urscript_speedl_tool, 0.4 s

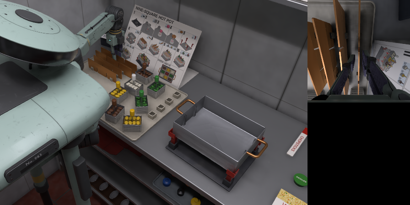R -161 895 1359, 0 100 0, 63 0 78, 20. Base. Camera 945, 3 66 75, 100 -4 0

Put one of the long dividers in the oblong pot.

speedl(in_tool([0.000, 0.002, 0.001, 0.00, 0.00, 0.00]), a=5)
rq_move(255)
set_base([0.000, 0.000, 0.000])
